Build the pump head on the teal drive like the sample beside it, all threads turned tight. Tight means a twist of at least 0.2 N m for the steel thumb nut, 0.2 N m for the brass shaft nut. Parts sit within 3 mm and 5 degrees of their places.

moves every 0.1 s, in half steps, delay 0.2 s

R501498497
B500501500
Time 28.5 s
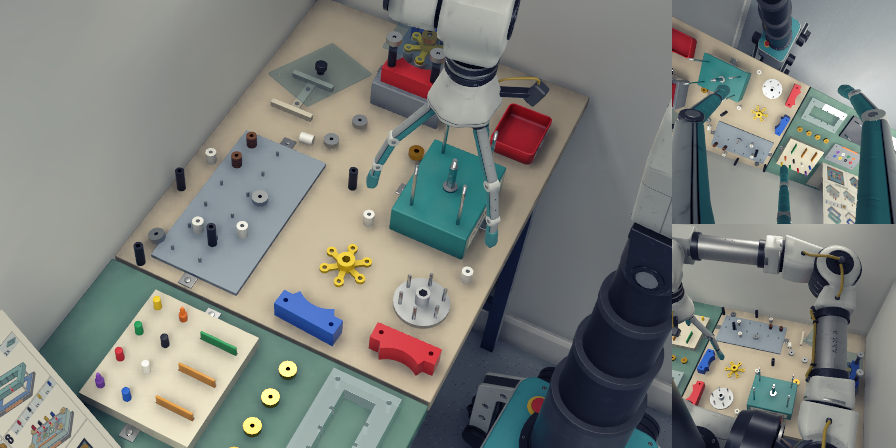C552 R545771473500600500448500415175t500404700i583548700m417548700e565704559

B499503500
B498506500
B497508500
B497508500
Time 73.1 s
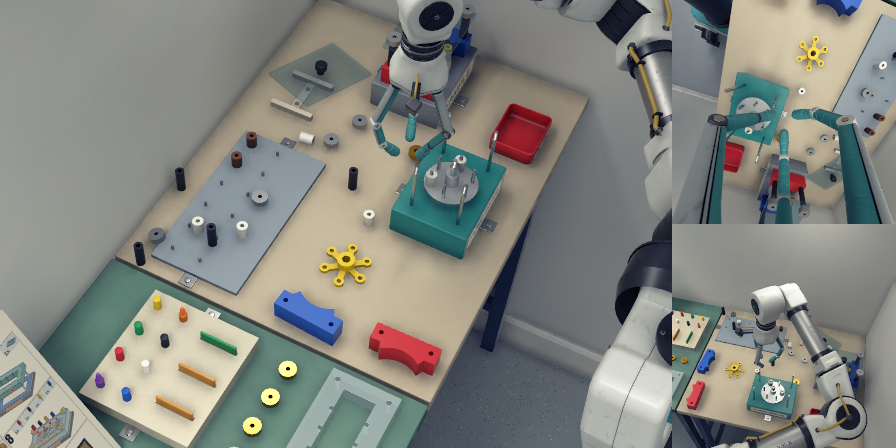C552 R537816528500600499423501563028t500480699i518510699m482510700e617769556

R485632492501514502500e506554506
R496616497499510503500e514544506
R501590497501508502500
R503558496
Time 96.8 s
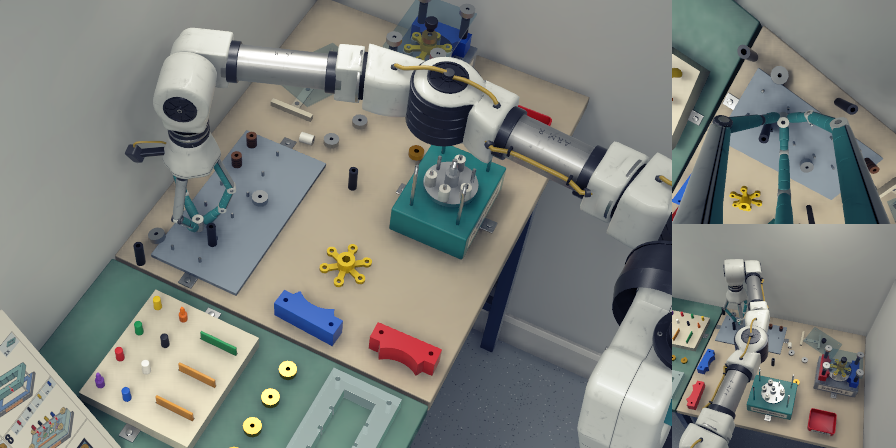C552 R459850518500600500538500593011t500487698i510506699m490506699e549778515

R639448530498558501500e621472621
R651452533498570501500e633470613
R658452533499580498500e637474599
R657452532499586498500
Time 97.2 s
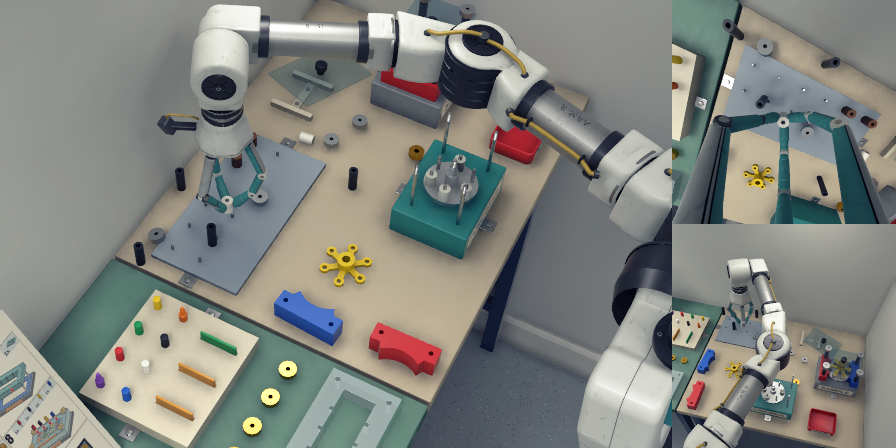C552 R473841522499600501557500582011t500487698i510506699m490506699e563773532

R657452532498592496500i486489494m515489493
R657452532499594498500
R658452533499594498500
R658452533499592498500
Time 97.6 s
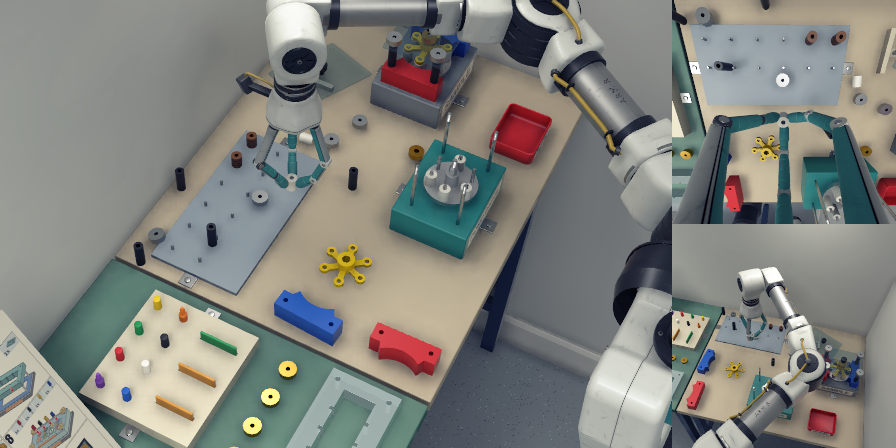C552 R498834527499600501587501549011t500487698i510506699m490506699e586769547

R657452534499590498500
R656452533498586496500
R653456532499578498500
R642474528499566498500
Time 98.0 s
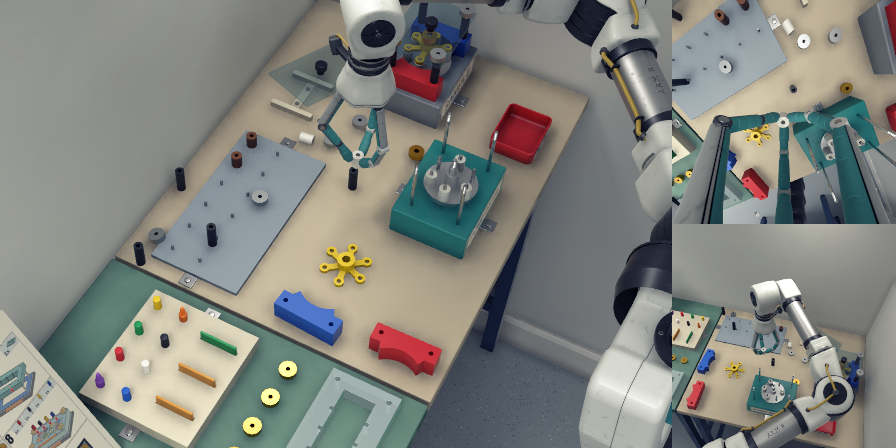C552 R524826533499600501600501499011t500487698i510506699m490506699e610767555

R624494524499554498500
R588518516499538498500e589516498
R550532509499526498500
R522528502
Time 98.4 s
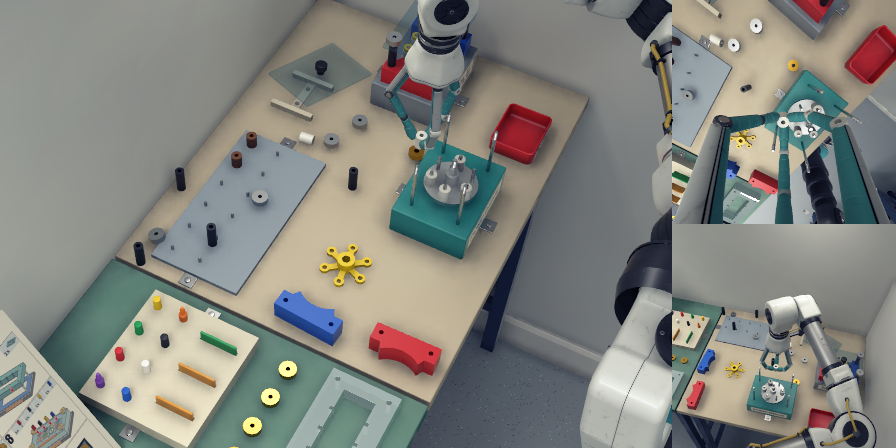C552 R548822539499600500592501460011t500487698i510506699m490506699e633769557

hold
hold
hold
hold
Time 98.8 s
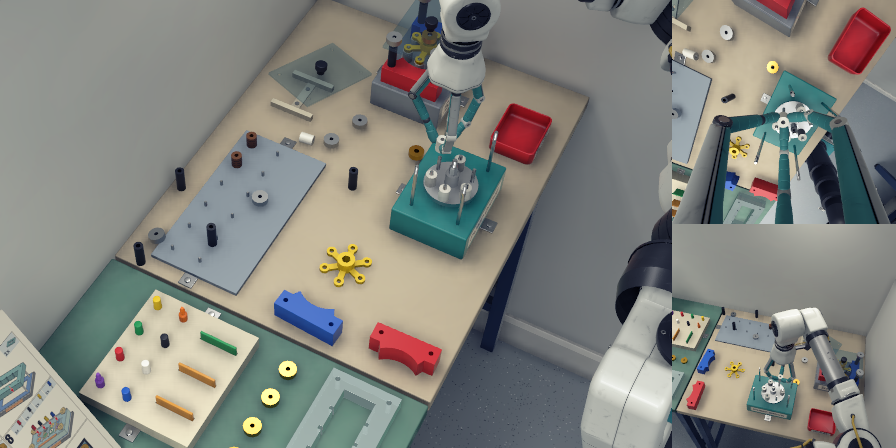C552 R554826540499600500586500450011t500487698i510506699m490506699e640771556

R502506495501496497500
R502514495501492497500i485489493m515488493
R502518495
R500518496500494500500
R501518497
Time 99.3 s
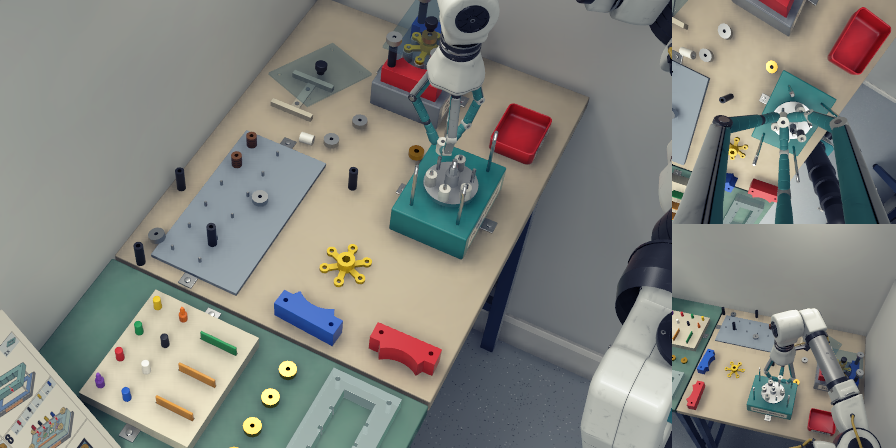C552 R554827540501600500587500451011t500486698i510506699m490506699e639771557

R501516497t500514496i484488493m516488493
Rt500514495
hold
Rt500513496i486490494m514489494
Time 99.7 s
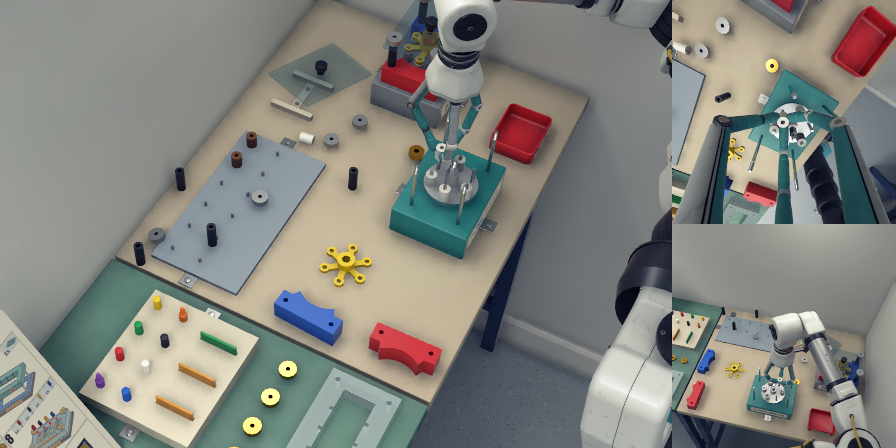C552 R554831540501600500588499453011t500486699i510506699m490505699e640772557

Rt500512496i487490494
hold
Ri488490495m513490494
R501506497t500512496
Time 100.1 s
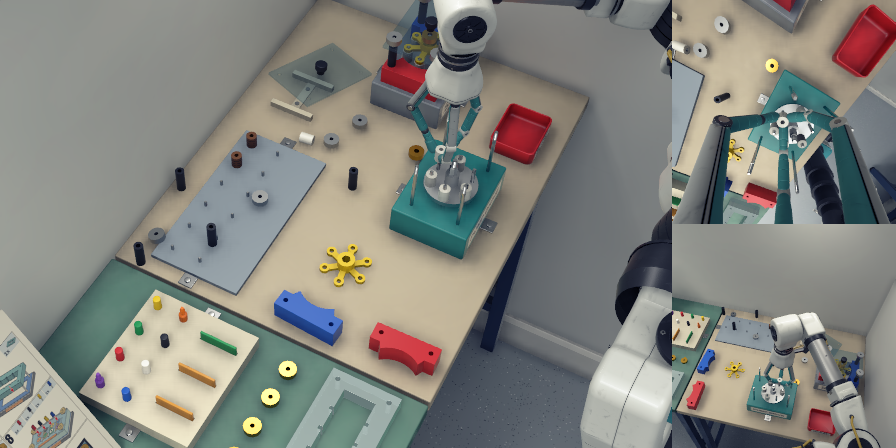C552 R554831540501600500588500453011t500486699i510505699m490505699e640772557

R501520497
R501532497
R501534497
R500526496
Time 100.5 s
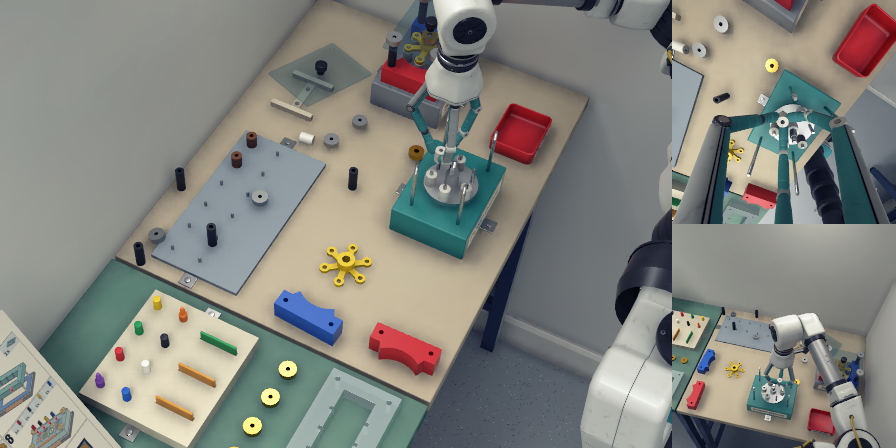C552 R554833540501600500588500453011t500486699i510505699m490505699e640773557

R502516495
hold
R501500497
hold
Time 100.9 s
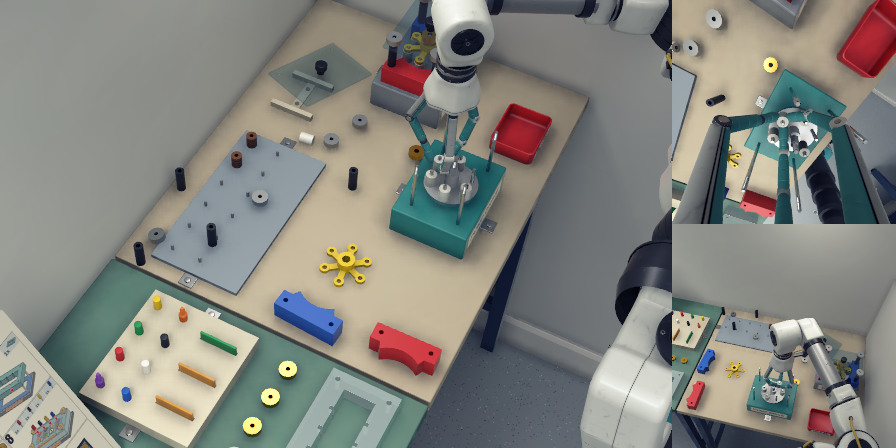C552 R554838540501600500588499453011t500486699i510505699m490505699e641774557

hold
R501504497t500513496i487490494m513489494
R501508497
hold
hold
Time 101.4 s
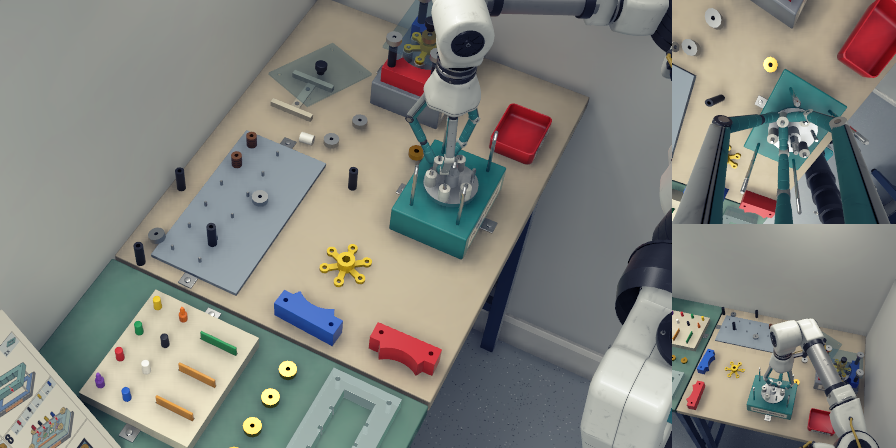C552 R555838540500600500588500453011t500486699i510505699m490505699e641774557

hold
Rt500507498i493495497m507494497
Rt500499500i500500501m500500501
Ri501500500m499500500
Rt500499500i501501500m499501500
Rt500498500i502501499m498501499
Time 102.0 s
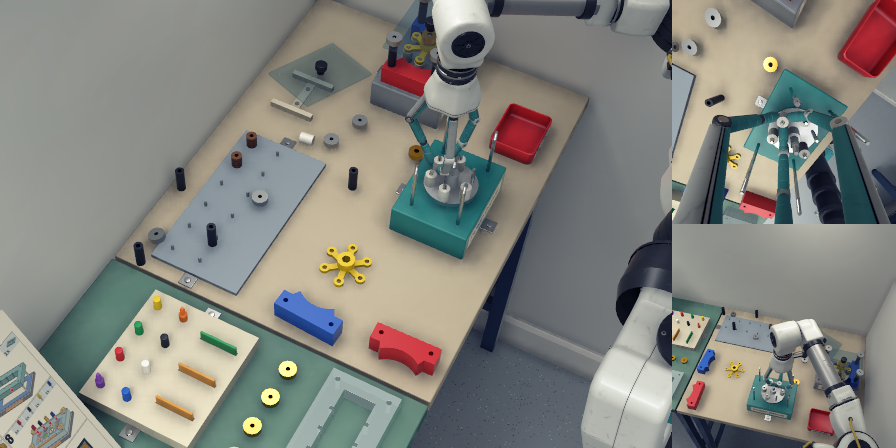C552 R555838540500600500588500453013t500485699i511505699m490505699e641774557

Rt500497500i502501500m498501500
Rt500496500i503501500m497502500
Rt500499500
Ri503502500m496503500
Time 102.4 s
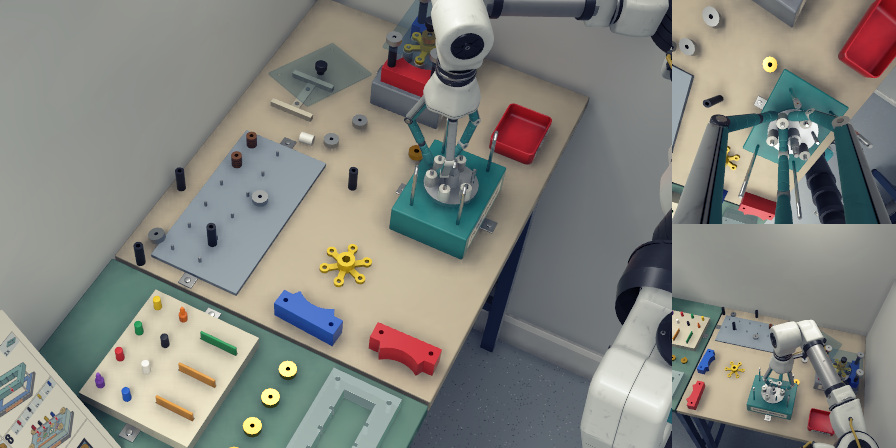C552 R555839540501600500588499453017t500483699i512507699m488506699e641775557

Rm497502500
R500486496
R500468496i501501500
R501440497503500505500
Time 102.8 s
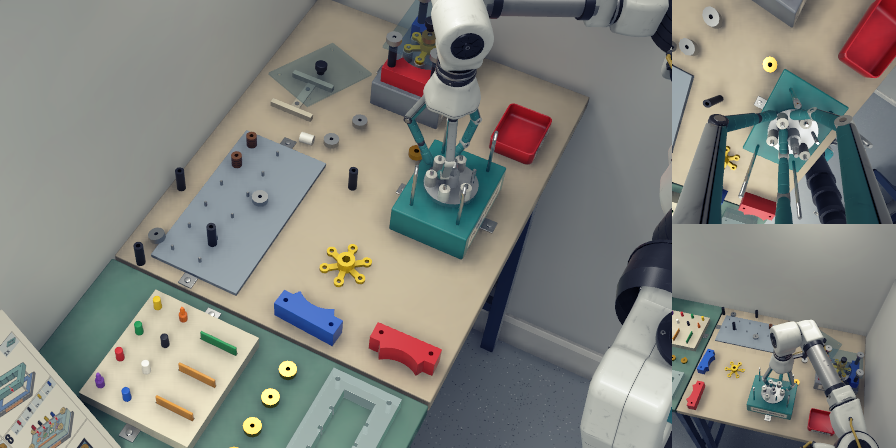C552 R555839540501600500588500453024t500481699i516508699m483509699e641775557

R501408497505498513500
R485394506508496523500t500499500
R455400522513494534500m500501500e520478496
R425438538517492541500i501501501e519490497
